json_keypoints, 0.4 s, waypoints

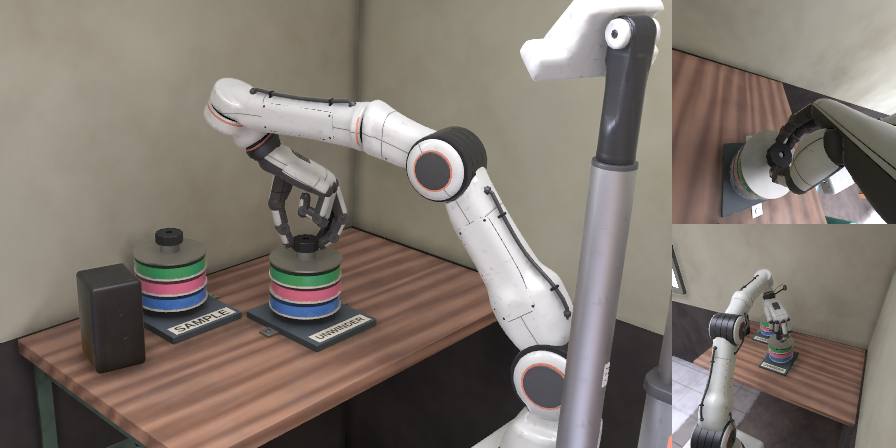R 604 13 170, 0 0 -100, -59 -81 0, 41, tips 20 35 176, 34 97 178, 9 97 178, -14 61 79, -31 59 72. Base. Camera -502 1082 757, 65 -68 -34, -71 -70 2
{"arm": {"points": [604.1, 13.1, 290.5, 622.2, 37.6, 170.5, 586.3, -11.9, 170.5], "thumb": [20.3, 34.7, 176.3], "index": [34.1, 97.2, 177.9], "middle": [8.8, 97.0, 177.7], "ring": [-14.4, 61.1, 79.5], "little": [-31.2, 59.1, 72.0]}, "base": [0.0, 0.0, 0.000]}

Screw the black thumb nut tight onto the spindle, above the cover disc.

{"arm": {"points": [603.2, 13.2, 290.7, 623.8, 42.0, 170.6, 582.1, -15.7, 170.7], "thumb": [20.7, 27.3, 176.8], "index": [34.3, 104.0, 178.2], "middle": [9.0, 103.6, 178.2], "ring": [-15.0, 60.9, 79.6], "little": [-30.9, 58.6, 73.1]}, "base": [-0.1, -0.1, 0.000]}
